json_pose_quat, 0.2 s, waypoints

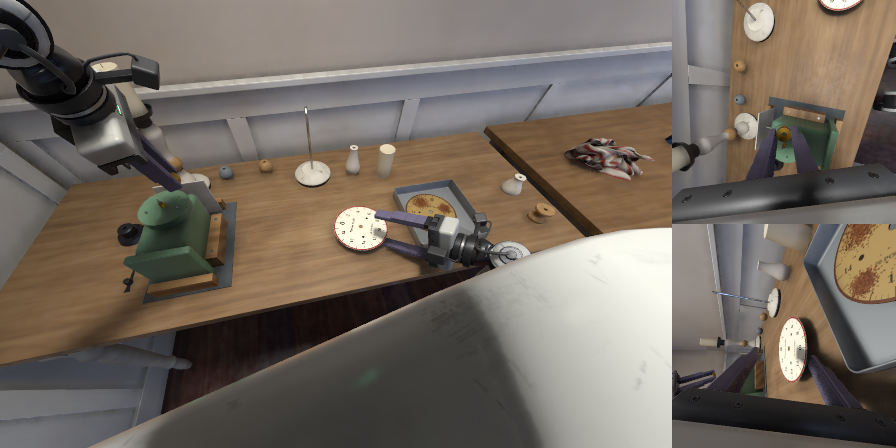R 394 -263 62, 77 54 -34, -28 -20 -94, 92. L 555 146 240, 31 -2 -95, -94 -13 -30, 25. Base. Head -22 54. Camera 138 -27 534, 54 -22 -81, -37 -93 0
{"right": {"position": [0.394, -0.263, 0.062], "rotation": [0.509, -0.727, 0.378, -0.264], "gripper": 0.092}, "left": {"position": [0.555, 0.146, 0.240], "rotation": [0.095, -0.742, 0.653, -0.122], "gripper": 0.025}, "base": [0.000, 0.000, 0.000], "head": [-0.383, 0.944]}

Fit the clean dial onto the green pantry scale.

{"right": {"position": [0.400, -0.258, 0.062], "rotation": [0.508, -0.727, 0.379, -0.264]}, "left": {"position": [0.555, 0.146, 0.241], "gripper": 0.001}}
